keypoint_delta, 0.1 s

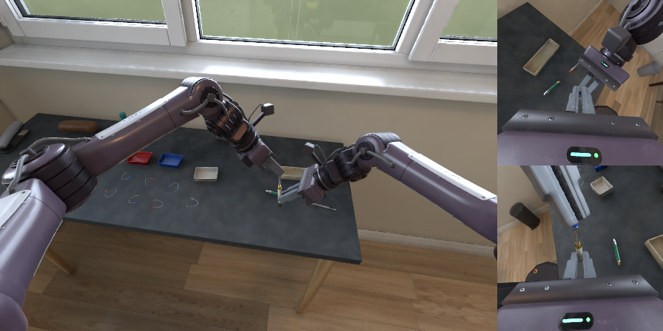R 99 572 428, -70 71 7, 33 23 92, 9. L 78 486 455, 64 77 -2, 31 -28 -91, 5. Camera 676, 0 72 69, 100 0 0

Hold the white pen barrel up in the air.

R500500500503502508497498492 L501514495499501505502498497
